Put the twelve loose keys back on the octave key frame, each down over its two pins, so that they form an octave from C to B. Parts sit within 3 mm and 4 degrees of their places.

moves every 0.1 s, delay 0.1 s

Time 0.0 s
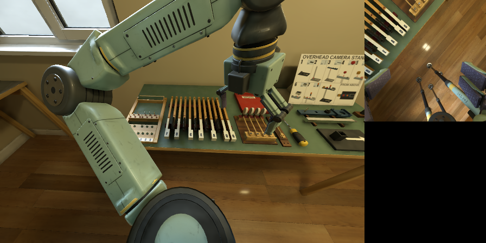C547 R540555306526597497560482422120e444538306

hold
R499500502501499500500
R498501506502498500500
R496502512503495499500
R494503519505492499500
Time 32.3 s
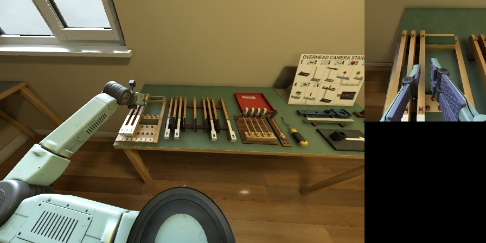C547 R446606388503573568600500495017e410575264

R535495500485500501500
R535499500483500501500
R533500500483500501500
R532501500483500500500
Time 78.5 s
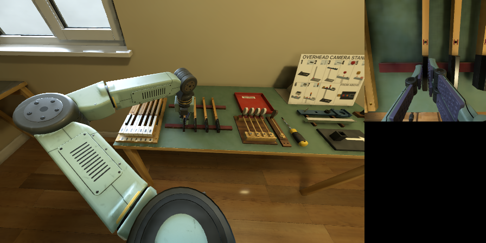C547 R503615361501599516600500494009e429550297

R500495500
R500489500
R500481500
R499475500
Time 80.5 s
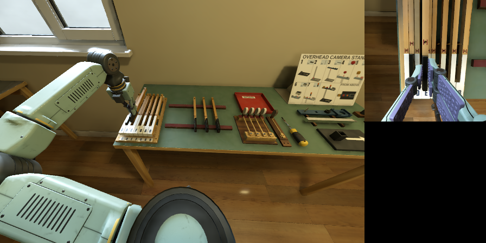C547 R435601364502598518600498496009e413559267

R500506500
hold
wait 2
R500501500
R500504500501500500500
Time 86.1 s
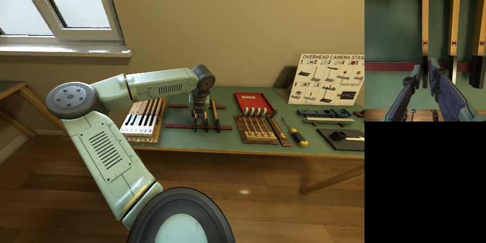C547 R518613360501599517600500495016e438549307

R500504500
hold
hold
R500500500500500500485
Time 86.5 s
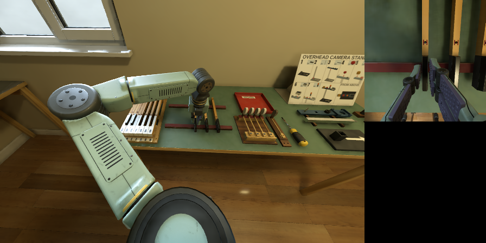C547 R518615360501598517600500495015e438550307

hold
hold
hold
hold
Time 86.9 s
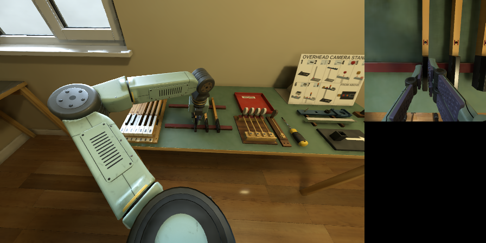C547 R518615360501598517600500495010e438550307

hold
R500499500
R500495500
R500489500
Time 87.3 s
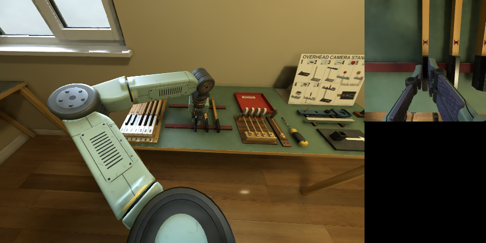C547 R518614360501599517600500495009e438550307

R500480501
R499473501
R489471500e495497493
R478472501e486510490
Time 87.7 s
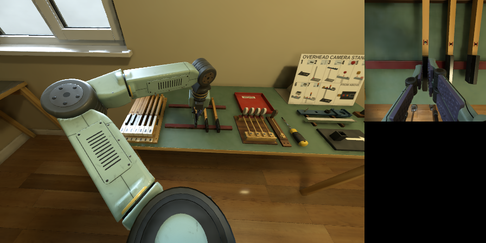C547 R516603360500598517600500495009e437546305

R463478502e479512482
R452486502e476508474
R448493502500499500500
R446497502
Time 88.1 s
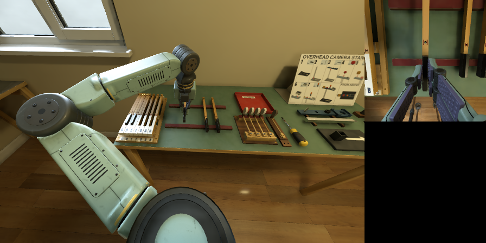C547 R497596361501598517600500495009e427551295

R446499502
R445500503501500500500e482503467
R446500503
R447500502
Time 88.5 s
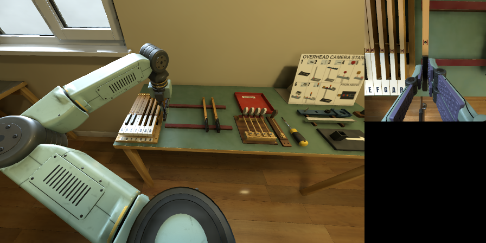C547 R473596363502598518600499495009e418554281

R447503502
R448506502
R457509502
R466512501501500500500
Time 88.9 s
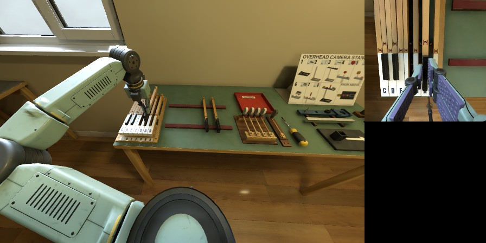C547 R451598364502598518600499495009e414558272

R481512501
R494511500
R500506500
hold
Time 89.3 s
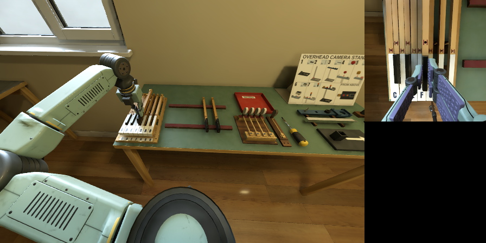C547 R446603364502598519600499495009e413561270

R500500500
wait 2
R500502501
R500504501
R500505501
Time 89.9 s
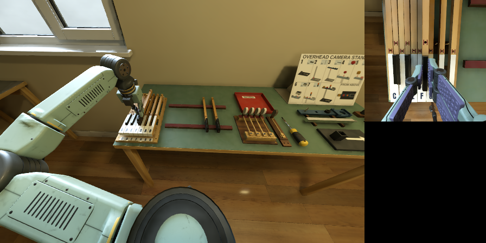C547 R446604364502598519600499496009e413562270

R500505500
R500505499
R500505499501500500500
R500504499502500500500
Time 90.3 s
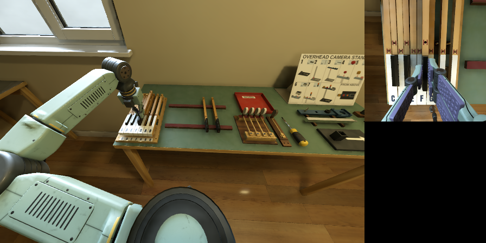C547 R446606364502598519600499495009e412563269

R500504500
R500505500501500500500
R500505500
R500505500499500500500
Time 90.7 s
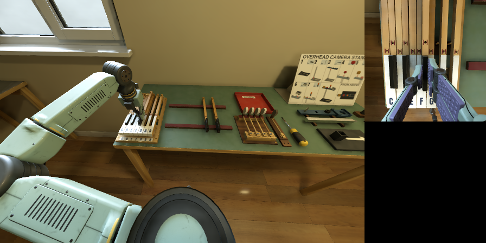C547 R446608364502598521600499495009e412564268

R500505500498500500500
R500505501498500500500
R500504501498500500500
R500502501498500500500
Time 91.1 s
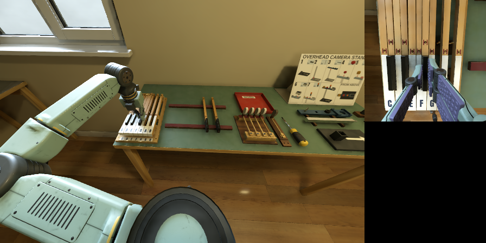C547 R446610364502598517600499496009e412564270

hold
hold
R500500500500500500510
R500500500500500500506
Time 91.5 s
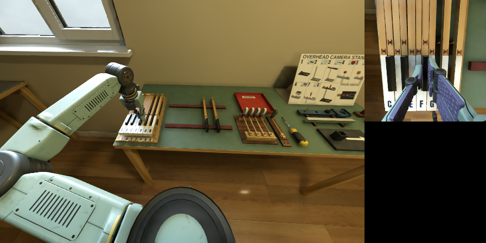C547 R446610364502599517600499495010e412564271

hold
hold
hold
R500496500
R501490500
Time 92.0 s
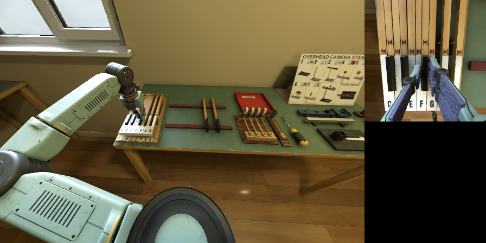C547 R446610364502599517600499495015e413564271

R505483500
R512478499
R526480498
R541485498
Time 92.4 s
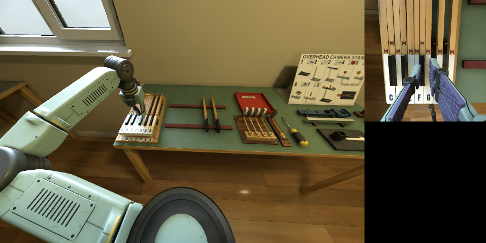C547 R449602364502599517600499496015e414559273

R550491498
R552496498
R552498498
R552499497500500500500e514493527
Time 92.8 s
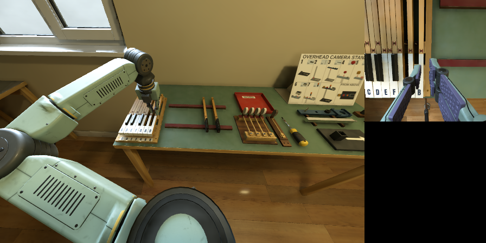C547 R471599363502599517600499496015e419554282

R553500497
R553501498500501500500
R553501498
R552500497
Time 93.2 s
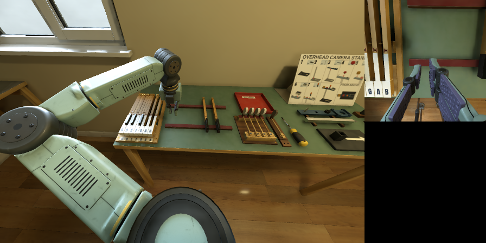C547 R494599362501599517600500495015e427550294

R553500497
R552502497
R550506498
R548511498
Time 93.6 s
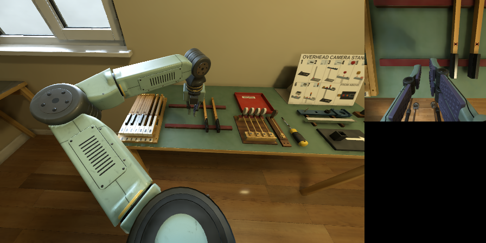C547 R517600360501599517600500495015e440546308

R538517498
R526520499
R514518499
R505513499e502509505
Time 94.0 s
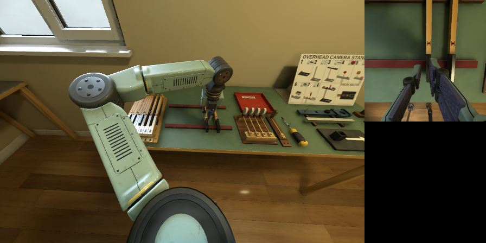C547 R532608359501599517600500495015e448548315

R500506500
hold
R500500500
hold
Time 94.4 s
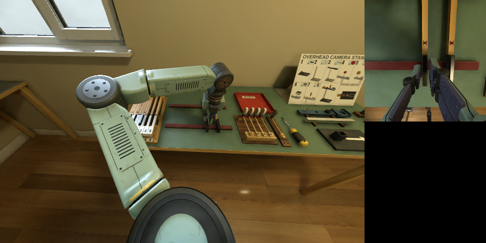C547 R533610359501599517600500495015e448549316

hold
R500503500
R500506500
R500509500
R500511500
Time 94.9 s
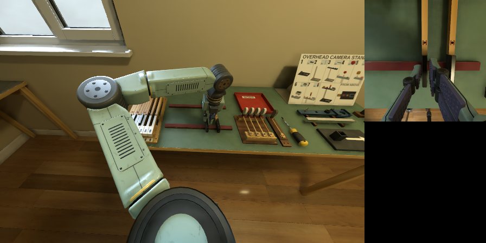C547 R533612359501599517600500495015e448550316

R500508500
R500504500
hold
hold
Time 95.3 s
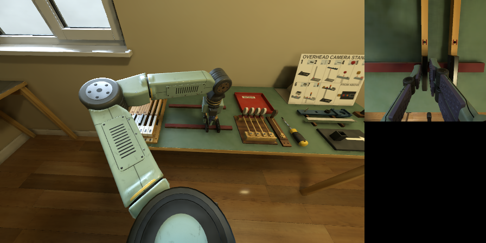C547 R533615359501599517600500495015e448551317

R500500501500500500485
hold
R500500500
hold
hold
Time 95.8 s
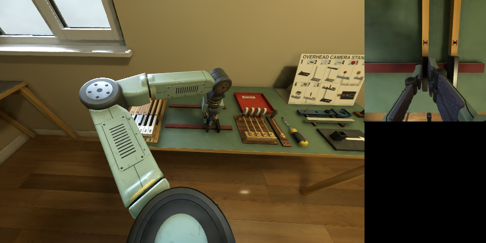C547 R533615360501599517600500495010e448551317

hold
R500498500
R500493500
R500486500
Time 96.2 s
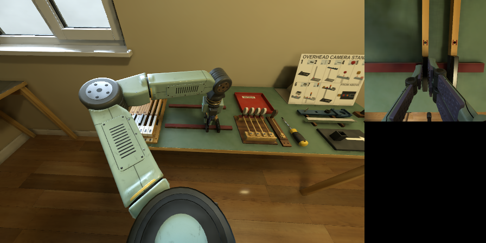C547 R533613359501599517600500495009e448551316

R500478500
R496472500
R487471501
R475473501
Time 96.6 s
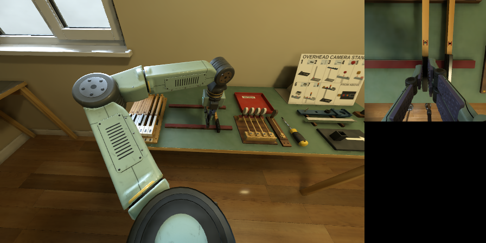C547 R530602360501599517600500495009e447546313

R461479502
R452486502
R449494502
R448498502
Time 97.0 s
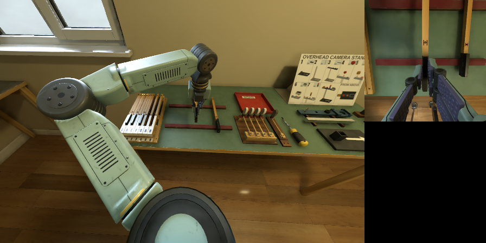C547 R511596361502599517600499495009e434546302

R447499503501499500500e472513471
R447500503
R446501503
R448500502
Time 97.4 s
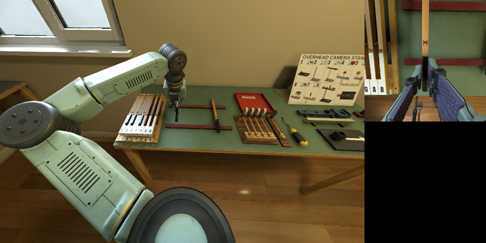C547 R487596362502598518600499495009e423552289

R448500502
R449501502
R449504502
R454508502
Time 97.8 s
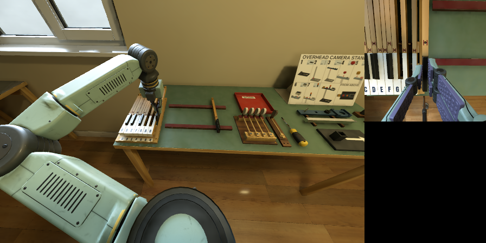C547 R465597363502598517600499495009e416556277

R461513502501500500500
R473514501
R487513501
R497509500
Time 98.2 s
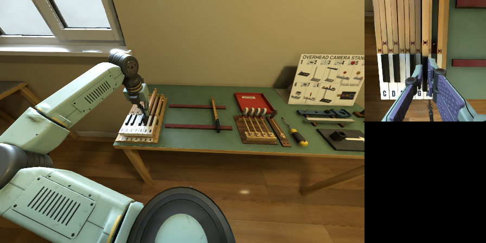C547 R452602363503598518600498495009e414561272

R501504500
hold
hold
R500501501
R500503501
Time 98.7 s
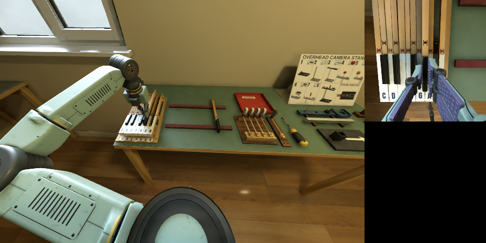C547 R453604364502598518600499495009e413561272

R500504501
R500504501
R500504500
R500505499501500500500
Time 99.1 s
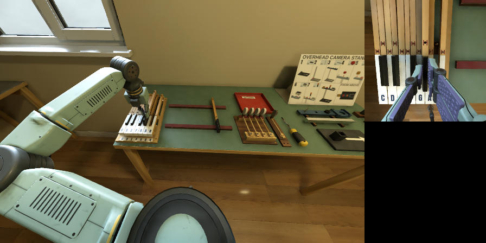C547 R452605364502598518600499495009e413562272

R500505499502500500500
R500504499502500500500
R500504499
R499505500
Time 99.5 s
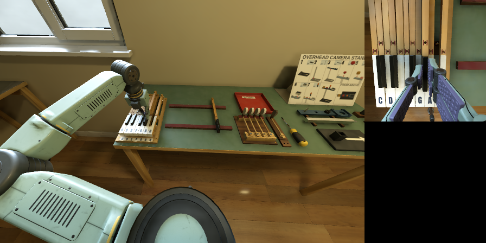C547 R453608363502598520600499495009e413564271

R499505501
R500505501499500500500
R500505500497500500500
R500505501497500500500
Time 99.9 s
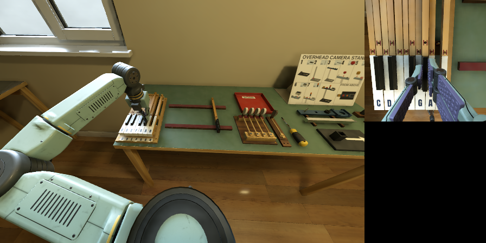C547 R452610364502598518600499495009e413564272

R500503501498500500500
hold
R500500500
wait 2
R500500500500500500510
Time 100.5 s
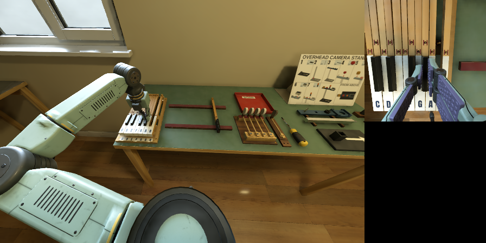C547 R452611364502599516600499495009e413564273

R500500500500500500506
hold
hold
R500498500
